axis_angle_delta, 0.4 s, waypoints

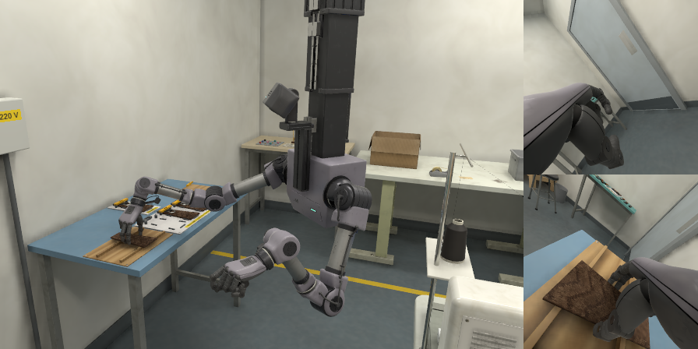R 667 -436 24, 1 0 -100, 75 66 1, 71, tips 15 4 124, 24 91 125, 5 89 125, -11 40 62, -27 38 56. L 548 301 132, 47 0 -88, -88 0 -47, 23, tips 15 -20 108, 23 -72 109, 5 -44 74, -11 -40 66, -27 -37 60. Base. Camera 917 1219 773, -45 -85 -28, -89 46 1

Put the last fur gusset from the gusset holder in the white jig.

right position: 0.0 -0.1 1.1; gripper: 5.6; thumb: 0.1 1.5 0.0; index: -0.1 -0.8 0.0; middle: 0.0 -0.8 -0.1; ring: 0.0 0.1 -0.4; little: 0.0 0.0 -0.2
left gripper: 2.3; thumb: 0.0 0.0 0.0; middle: 0.0 0.0 0.0; ring: 0.0 0.0 -0.1; little: 0.0 0.0 0.0
base: 0.0 0.0 0.0
